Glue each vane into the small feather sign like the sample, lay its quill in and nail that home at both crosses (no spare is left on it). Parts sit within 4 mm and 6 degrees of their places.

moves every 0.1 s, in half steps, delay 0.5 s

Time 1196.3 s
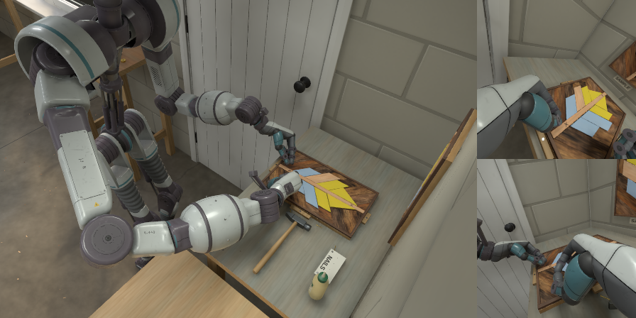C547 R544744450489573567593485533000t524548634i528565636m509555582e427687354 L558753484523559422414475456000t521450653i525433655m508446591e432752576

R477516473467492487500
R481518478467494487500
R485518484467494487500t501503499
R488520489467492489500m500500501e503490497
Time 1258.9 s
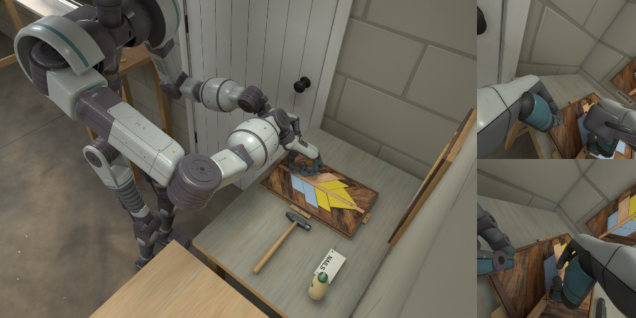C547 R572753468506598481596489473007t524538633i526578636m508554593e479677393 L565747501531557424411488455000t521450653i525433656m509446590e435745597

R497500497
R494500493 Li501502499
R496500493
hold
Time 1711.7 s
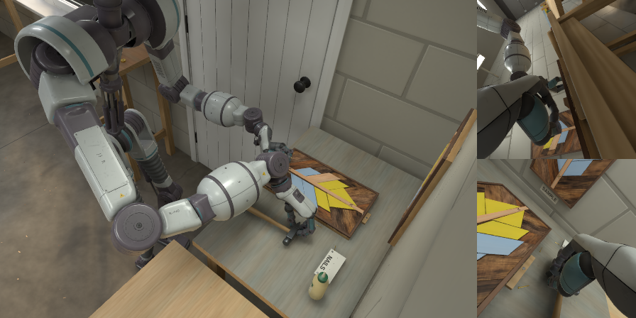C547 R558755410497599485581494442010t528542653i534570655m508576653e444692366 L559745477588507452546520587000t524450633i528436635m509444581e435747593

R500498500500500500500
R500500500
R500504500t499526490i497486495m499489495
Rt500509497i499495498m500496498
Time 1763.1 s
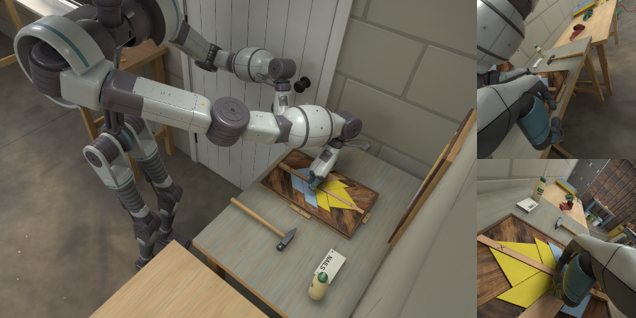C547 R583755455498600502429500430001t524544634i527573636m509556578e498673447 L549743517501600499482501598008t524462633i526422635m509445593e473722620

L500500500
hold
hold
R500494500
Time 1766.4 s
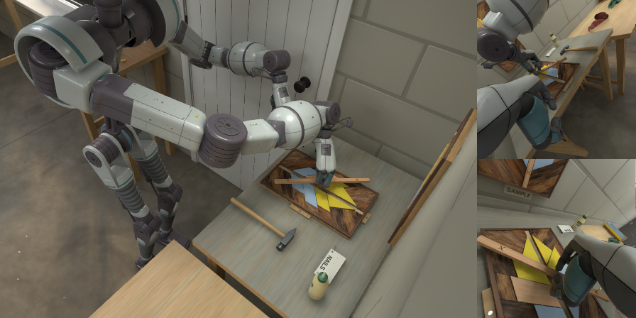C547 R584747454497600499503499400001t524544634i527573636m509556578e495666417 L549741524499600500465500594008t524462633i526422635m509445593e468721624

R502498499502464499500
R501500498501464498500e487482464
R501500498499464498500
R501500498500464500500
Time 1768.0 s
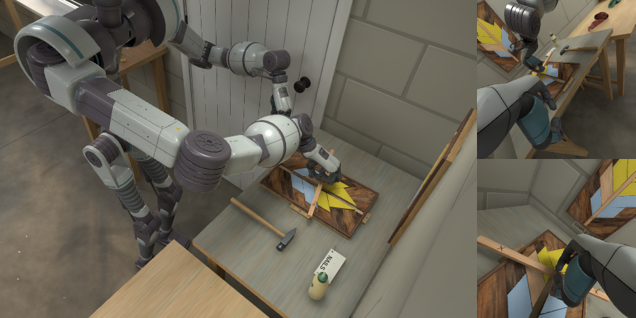C547 R586747453505600495590493456001t524544634i527573636m509556578e483654389 L549741524499600500465500594008t524462633i526422635m509445593e468721624

R501502496503464495500
R499504498503464495500 L500502500
R501502498502464493500e485486479
R503502495502464493500
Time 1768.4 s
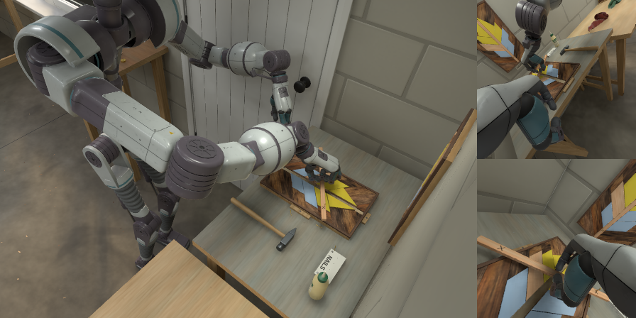C547 R586748453510599496598489482001t524544634i527573636m509556578e479653382 L549741524499600500465500594008t524462633i526422635m509445593e468721624

R503502495505464494500
R501504498505464496500
R503504495505464496500
R503502497505464496500
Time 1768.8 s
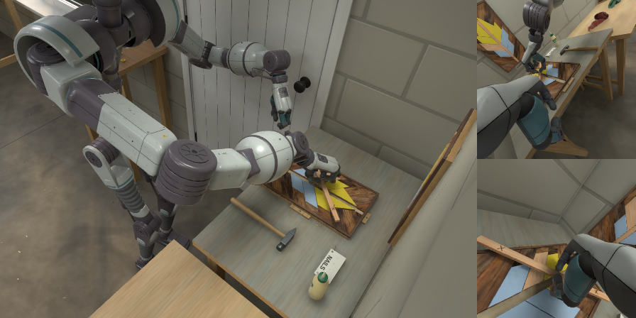C547 R586748452515599500599485509001t524544634i527573636m509556578e476651377 L549741524499600500465500594008t524462633i526422635m509445593e468721623

R503504497505464496500
R503504497505464496500
R505502494503466497500
R505500494503468497500e540444559
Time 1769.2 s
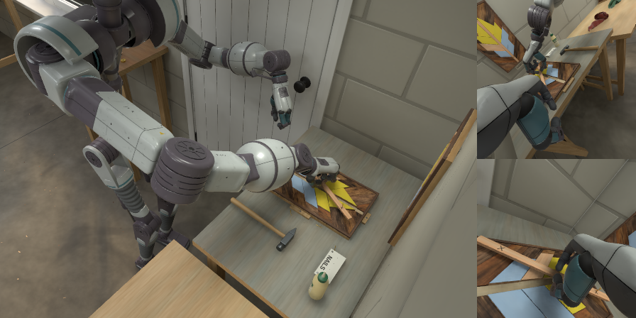C547 R586749452517598506592482535001t524544634i527573636m509556578e475645376 L549741524499600500465500594008t524462633i526422635m509445593e468721623

R503500497503472497500
R499504498502480499500e518490526
R499500498501490502500
R498500501501496502500
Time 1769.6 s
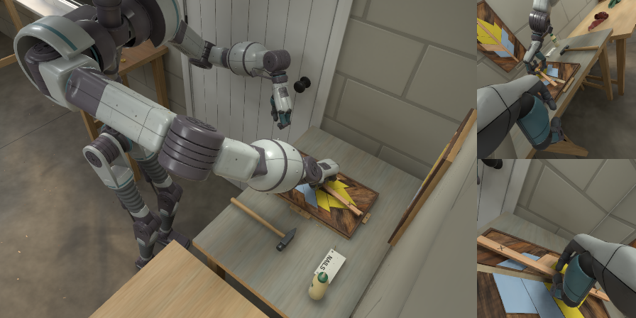C547 R587750452518597514579477557001t524544634i527573636m509556578e482631385 L549741524499600500465500594008t524462633i526422635m509445593e468721623

hold
hold
R500512500
R500520500502502499500e491532484
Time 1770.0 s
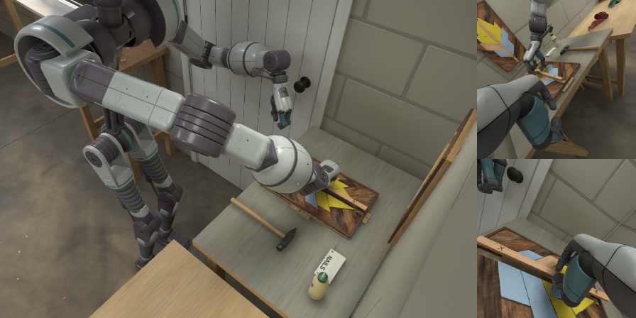C547 R587750452516597518569476568001t524544634i527573636m509556578e487627391 L549741524499600500466500594008t524462633i526422635m509445593e468721624

Re490530482
R499504498
R500496500
hold
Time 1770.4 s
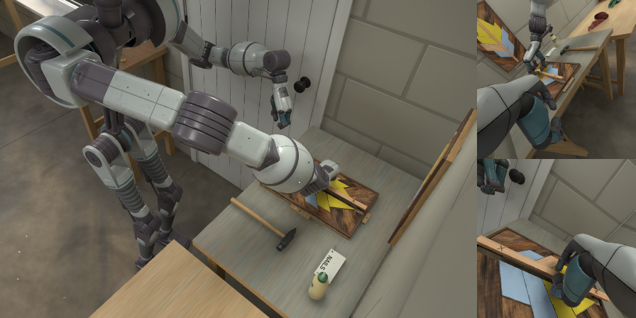C547 R587751452516597518569476569001t524544634i527573636m509556578e487628391 L549741524499600500465500594008t524462633i526422635m509445593e468721624

hold
hold
hold
R502500499
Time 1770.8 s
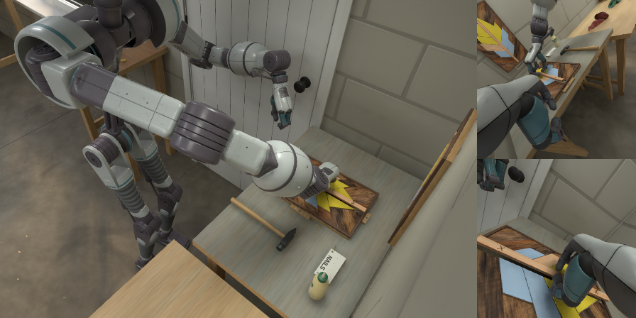C547 R587752451517597519569475568001t524544634i527573636m509556578e486631389 L549741524499600500465500594008t524462633i526422635m509445593e468721623

hold
hold
hold
R500504500499496502500
R502506499498494507500
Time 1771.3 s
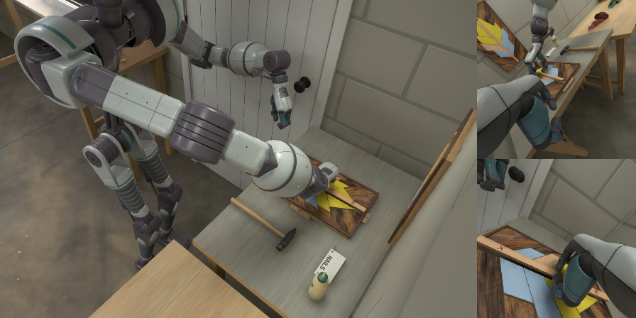C547 R587753452516597519569475568001t524544634i527573636m509556578e486632389 L549741524499600500465500594008t524462633i526422635m509445593e468721624

R506504500498494509500
R506504498498496509500e515492529
R499504496497498505500
R494502495
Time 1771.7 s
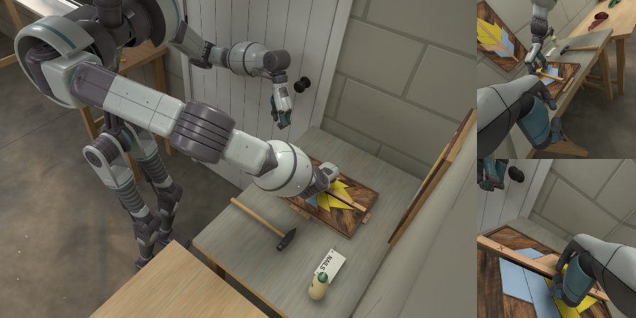C547 R587753452516597519569475568001t524544634i527573636m509556578e486631390 L549741524499600500465500594008t524462633i526422635m509445593e468721624

R497502497496500501500e499498498
R500502500492500502500e504496505
R497502505e501496504
R495502506499500502500e499498498
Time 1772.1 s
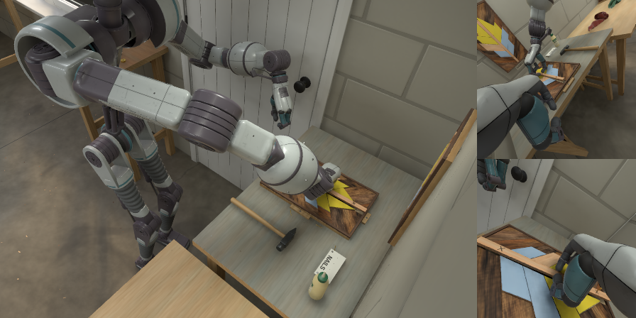C547 R588754452510598518567480571001t524544634i527573636m509556578e490629396 L550741524499600500465500594008t524462633i526422635m509445593e468721624

R495504506500500506500e504500507
R501506504497500509500e513496521
R505500503491500511500e513488530
R503502503487500512500e515490531
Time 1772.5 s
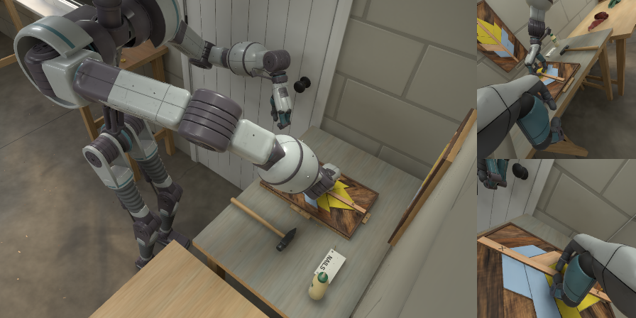C547 R587754451509599515568483572001t524544634i527573636m509556578e490628396 L549741524499600500465500594008t524462633i526422635m509445593e468721623

R505500503485500513500e512490528
R503500503486500510500e511494524
R502500501
hold
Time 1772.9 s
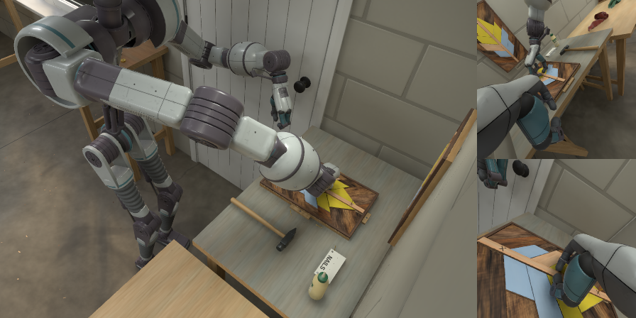C547 R587755452504599513568488572001t524544633i527573636m509556578e491628400 L549741524499600500466500594008t524462633i526422635m509445593e468721623

hold
Rt501511495i502489495
Rt500504498i500496498
Rt500499500i500501500
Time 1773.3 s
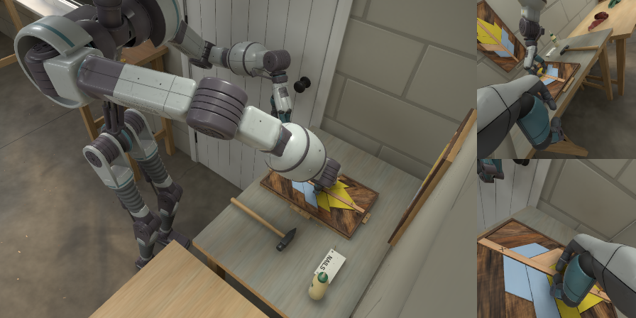C547 R587756452496600503569500573001t524543634i527573636m509556578e493626404 L549741524499600500465500594008t524462633i526422635m509445593e468721623

hold
Rt500499500i500502500
Rt500498500
Rt500496500i500504500m500499504
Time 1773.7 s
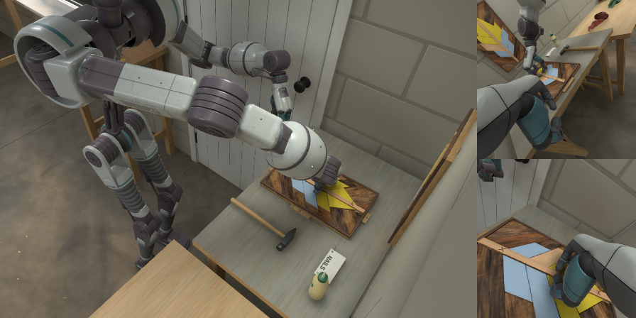C547 R587755452496600503569500573001t524543634i527573636m509556578e493626404 L549741524499600500465500594008t524462633i526422635m509445593e468721623

Rt500494500i499506499m500498508
Rm500498509
Rm500499508
Rm500500506
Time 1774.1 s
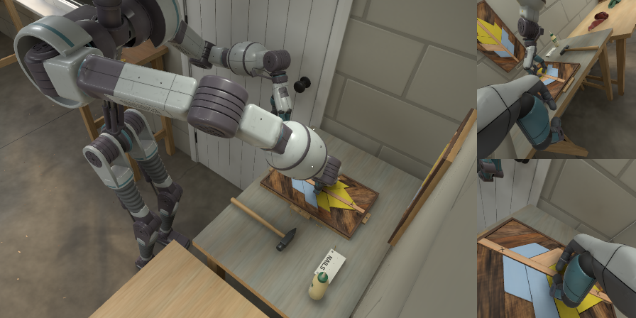C547 R587755452496600503569500573002t524543634i527574636m509556578e493626404 L549741524499600500465500594008t524462633i526422635m509445593e468721623

hold
Ri500499500m500501502
hold
Rm500500501
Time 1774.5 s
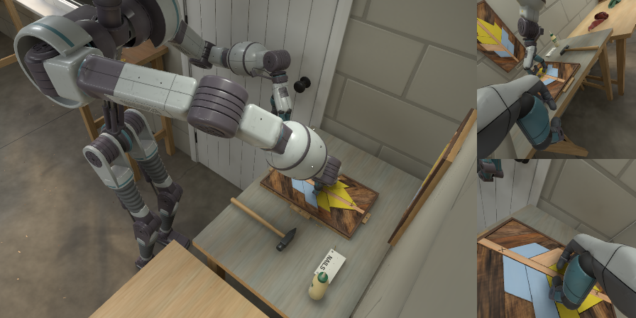C547 R587755452496600503569500573010t524537633i526580635m509554587e493626404 L549741524499600500465500594008t524462633i526422635m509445593e468721623

hold
R500490500498502501500
R501480498498506499500e496480495
R512472490497510497500e493480490
R520476482499514496500e495486491
R527472477499516496500e496484495
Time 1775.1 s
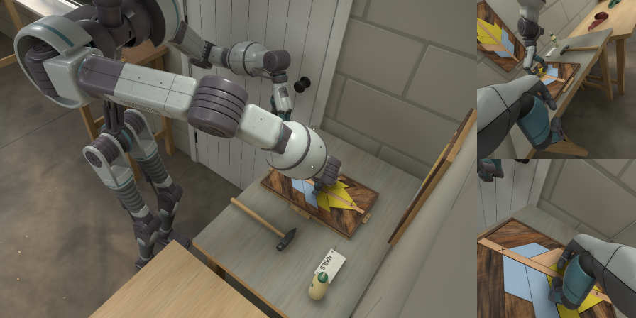C547 R587755452496600503569500573010t524536633i526580635m509554592e493626404 L549741524499600500465500594008t524462633i526422635m509445593e468721623

R530470474496516495500e497482497
R529470479496512495500e498482499
R520478484497510497500e498488501
R510490491
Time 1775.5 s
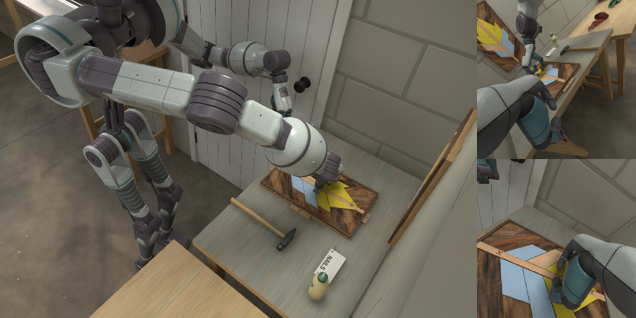C547 R589751450498600501573501569010t524536634i526580635m509554593e493622403 L549741524499600500465500594008t524462633i526422635m509445593e468721623

hold
R500502500500502500500
hold
hold
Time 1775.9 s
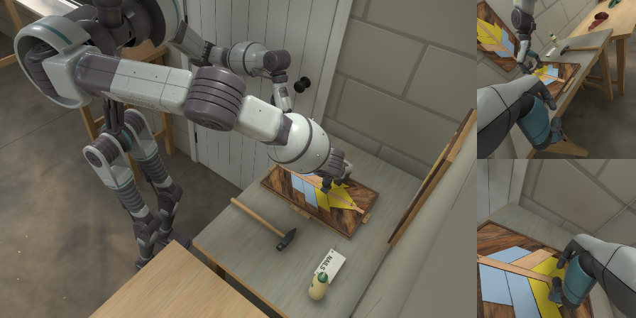C547 R595745446501600500579499561010t524536634i526580635m509554593e492619403 L549741524499600500465500594008t524462633i526422635m509445593e468721624

R500478500t500498500i500502500
R498458501t500497500i500504500e490472488
R500448500e487468485
R498462501e490480486
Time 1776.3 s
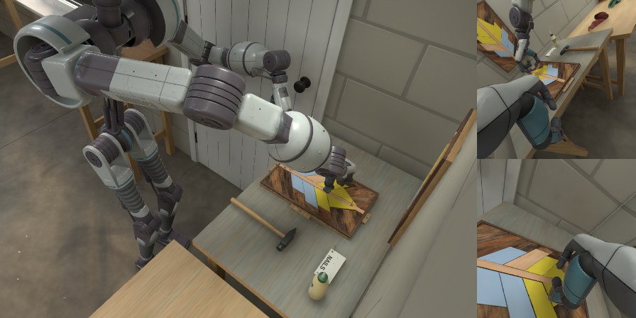C547 R596744445501600500581499559010t524536634i526580635m509554593e492618403 L549741524499600500465500594008t524462633i526422635m509445593e468721623

R500478500
R502490499
hold
hold
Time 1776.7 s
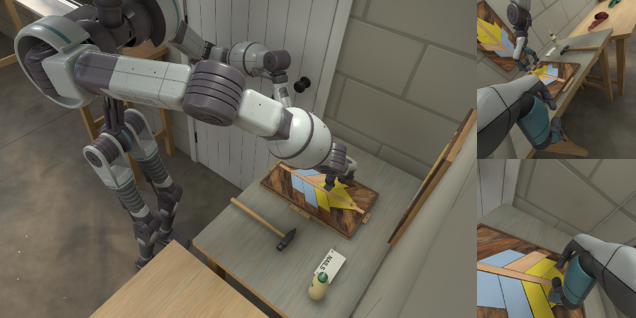C547 R596738445502600499581499559014t524534633i526582635m509554593e490614401 L550741524499600500465500594008t524462633i526422635m509445593e468721623

hold
R501500502
R500504508503500497500
R503506518507504494500
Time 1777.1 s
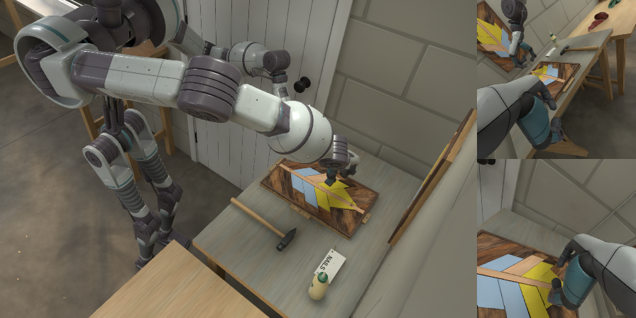C547 R596734445502600499581499559015t524533633i526583635m509554593e490612400 L549741524499600500465500594008t524462633i526422635m509445593e468721624

R505506525510506491500
R508506533513508488500
R507506538517512487500
R508504541518516484500
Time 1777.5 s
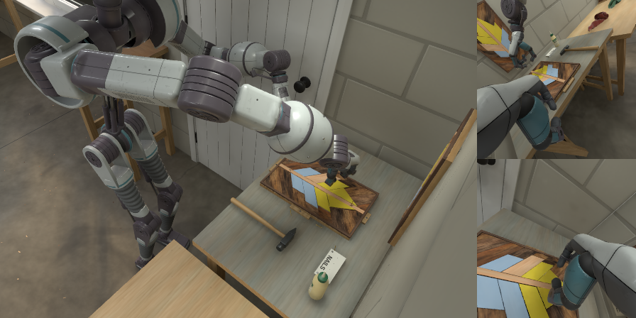C547 R596734446502600500581498559015t524533633i526584635m509554593e489613400 L549741524499600500465500594008t524462633i526422635m509445593e468721624

R510500541520518482500
R511496536520522482500e485546465
R509494531520526484500e483552463
R504494522518532484500e478556461
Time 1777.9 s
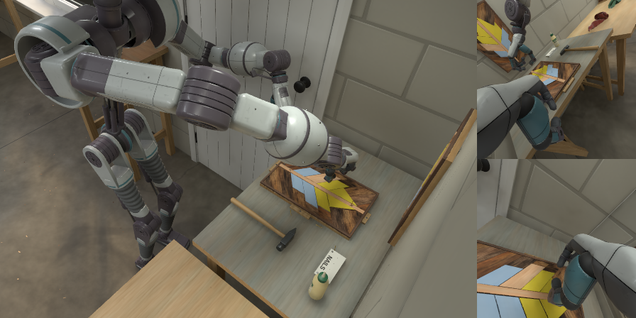C547 R598735453510599509584486553015t524533633i526584635m509554593e488617396 L549741524499600500465500594008t524462633i526422635m509445593e468721624

R501490510516536485500e473560458
R495492497516538489500e470564457
R490494486514540492500e468564457
R482496474511542495500e467564460
